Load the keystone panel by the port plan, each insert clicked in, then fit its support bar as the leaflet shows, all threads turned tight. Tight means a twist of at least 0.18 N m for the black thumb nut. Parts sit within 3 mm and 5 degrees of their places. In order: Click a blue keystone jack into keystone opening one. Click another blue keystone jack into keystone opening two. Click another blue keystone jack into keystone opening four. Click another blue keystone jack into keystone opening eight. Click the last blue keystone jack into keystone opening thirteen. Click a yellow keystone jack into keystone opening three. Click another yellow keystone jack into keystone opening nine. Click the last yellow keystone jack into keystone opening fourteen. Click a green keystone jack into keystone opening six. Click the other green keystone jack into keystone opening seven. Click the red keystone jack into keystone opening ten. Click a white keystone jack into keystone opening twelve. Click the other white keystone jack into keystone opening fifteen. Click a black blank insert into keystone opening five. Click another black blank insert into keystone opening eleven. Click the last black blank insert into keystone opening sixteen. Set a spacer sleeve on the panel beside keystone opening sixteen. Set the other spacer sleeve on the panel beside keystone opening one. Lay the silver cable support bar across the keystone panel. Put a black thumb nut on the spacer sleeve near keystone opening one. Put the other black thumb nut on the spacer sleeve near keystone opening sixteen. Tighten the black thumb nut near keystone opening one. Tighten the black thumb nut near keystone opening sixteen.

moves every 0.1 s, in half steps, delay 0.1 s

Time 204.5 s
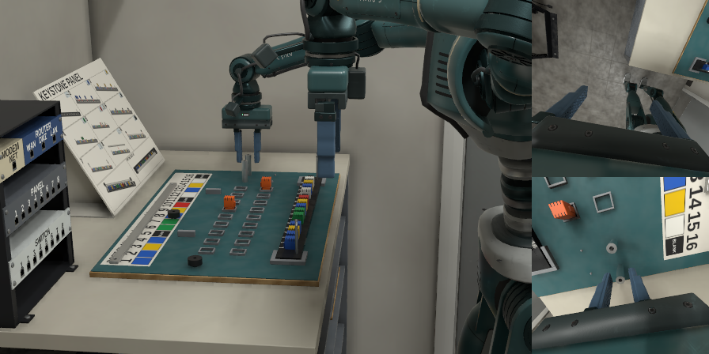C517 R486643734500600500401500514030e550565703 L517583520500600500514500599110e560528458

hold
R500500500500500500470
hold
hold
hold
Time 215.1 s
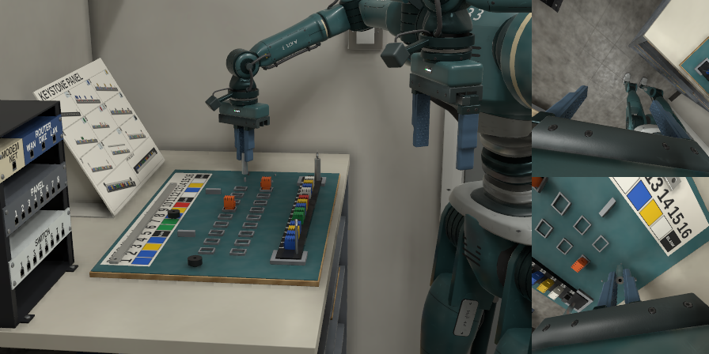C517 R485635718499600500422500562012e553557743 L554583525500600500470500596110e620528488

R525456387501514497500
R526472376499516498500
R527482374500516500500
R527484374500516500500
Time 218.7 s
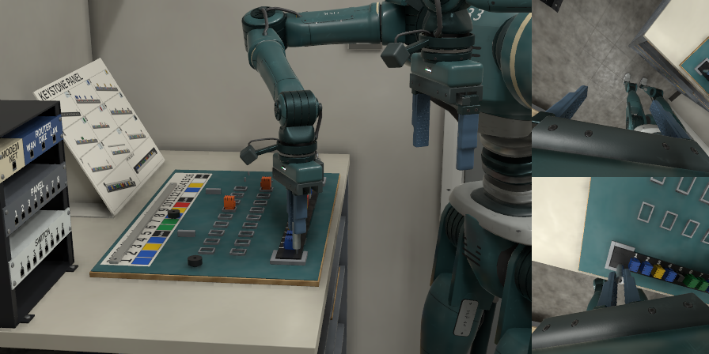C517 R510640605499600499463500593012e497561676 L554583525500600500470500596110e620528488

R500510500
hold
hold
R500500500
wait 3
R500500500500500500518
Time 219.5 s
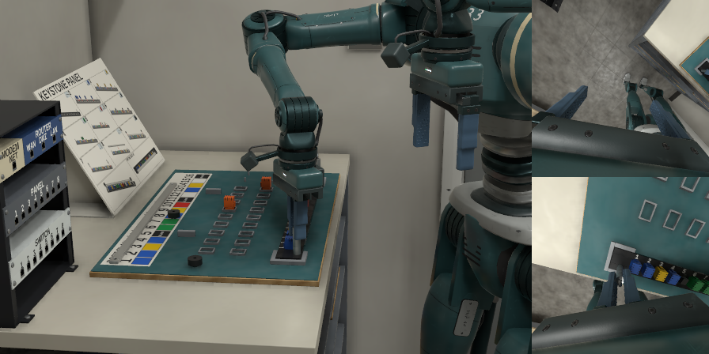C517 R510641605499600499463500593012e497562676 L554583525500600500470500596110e620528488

hold
hold
hold
hold
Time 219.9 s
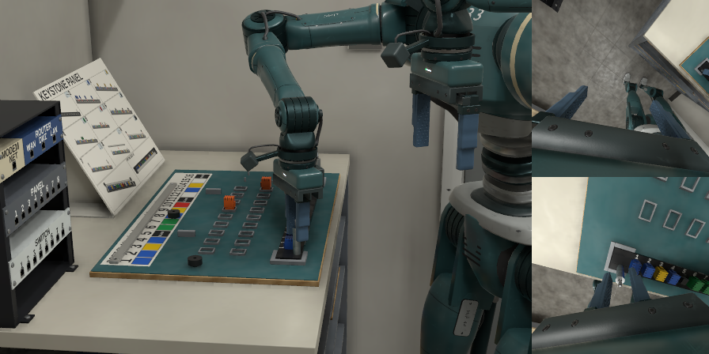C517 R510641605499600499463500593030e497562676 L554583525500600500470500596110e620528488

hold
R500484500
R500446500
R490416507500496500500
R466414525500488500500
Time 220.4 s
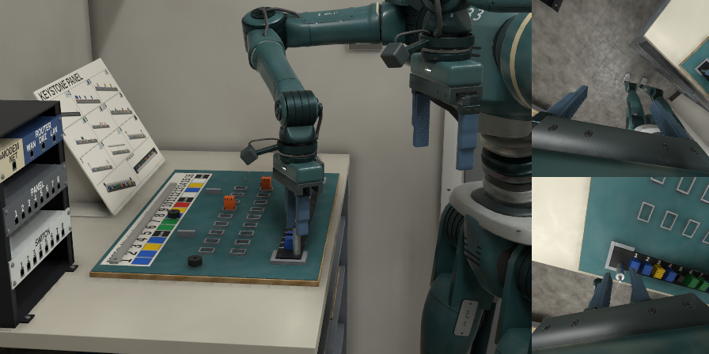C517 R509633605499600499462500593030e497557678 L554583525500600500470500596110e620528488

R442438543500478500500
R420478559500468500500
R409512569502462499500
R407532571502462499500
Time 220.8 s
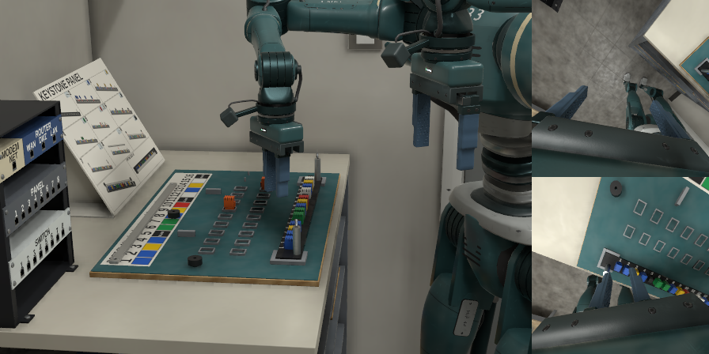C517 R495623616499600499446500584030e500553692 L554583525500600500470500596110e620528488

R407538570500460500500
R407542570500460500500e513514534
R409544569501460502500e509512520
R408542567501460502500
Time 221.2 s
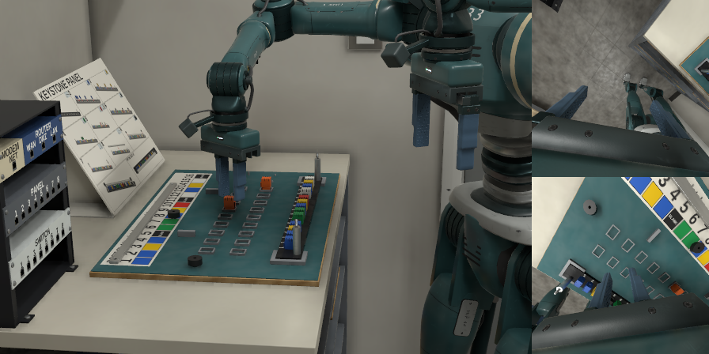C517 R475632631500600499424500565030e503557699 L554583525500600500470500596110e620528488

R409542569501460502500
R409540569501460502500
R407536570501460502500
R404532568501460502500
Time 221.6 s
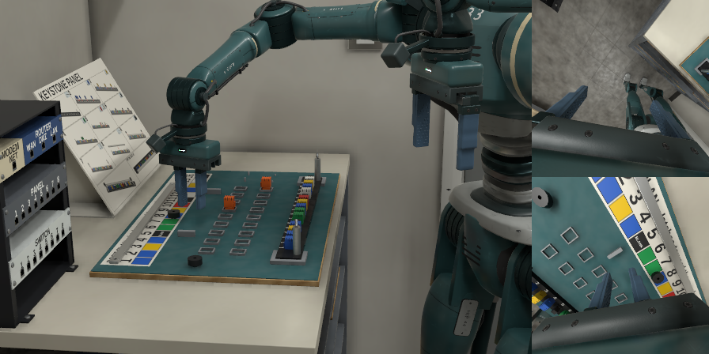C517 R455640646500600500408500540030e503562699 L554583525500600500470500596110e620528488

R411526564501462502500
R425516553501468502500
R447506538503478501500
R474500517500488500500
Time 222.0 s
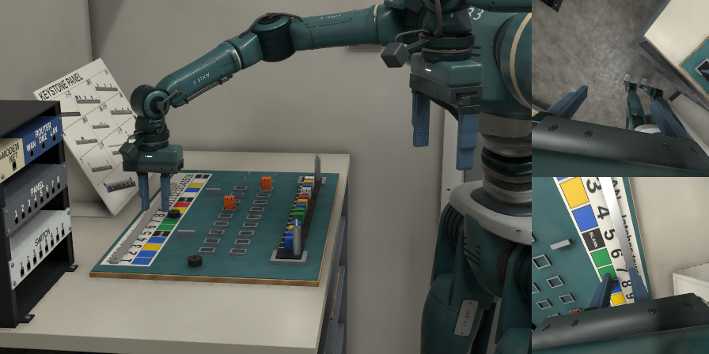C517 R438645660499600500401499516030e501567692 L554583525500600500470500596110e620528488

R492500502
hold
hold
R501514497
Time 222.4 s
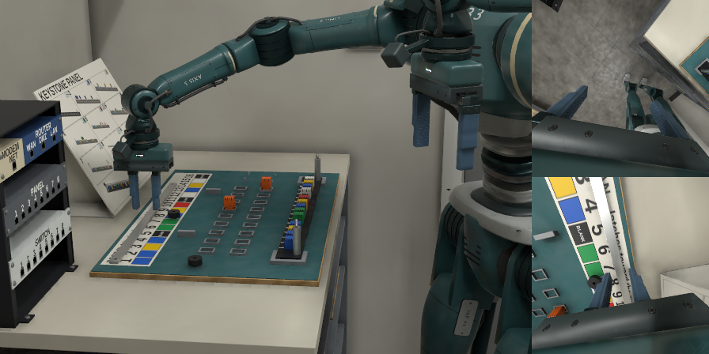C517 R436646661500600499401500513030e501567691 L554583525500600500470500596110e620528488

R503526495502498499500
R503528495
R499522498
R500512500
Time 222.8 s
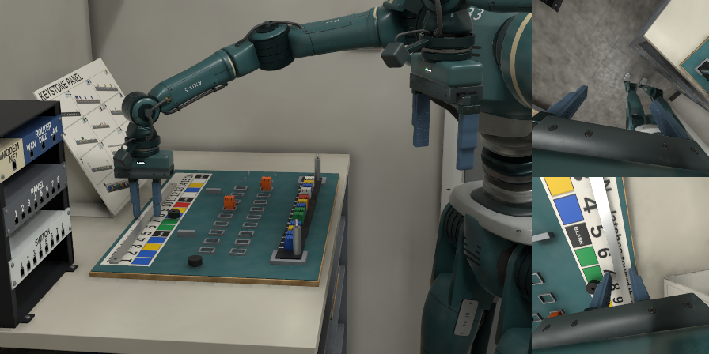C517 R436650660500600500401500512030e501570688 L554583525500600500470500596110e620528488

hold
hold
hold
R500500500500500500470
hold
